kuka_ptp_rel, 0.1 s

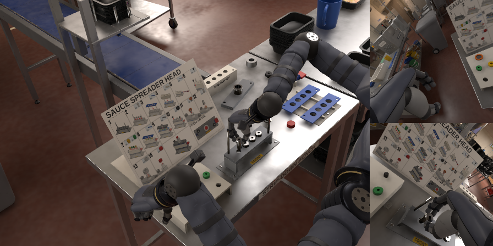R joints 111 9 -93 107 75 -96 108, 473 42 123, 0 0 -100, 98 -22 0, 16, tips 15 31 124, 24 62 126, 6 63 125, -10 43 56, -22 42 51. L joints 118 84 -79 97 86 -92 16, 460 499 248, 0 0 -100, -100 -9 0, 36, tips 15 -21 124, 24 -72 126, 7 -72 125, -10 -40 66, -21 -39 60. Torso joints 625. Base. Camera 6 916 1070, 47 -59 -66, -83 -55 -9

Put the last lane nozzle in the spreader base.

R: PTP_REL {A1 0.00, A2 -0.08, A3 -0.02, A4 -0.04, A5 0.00, A6 -0.01, A7 0.03}
R: GRIP(1.8)
L: PTP_REL {A1 0.00, A2 0.03, A3 0.00, A4 -0.03, A5 0.02, A6 0.01, A7 -0.06}
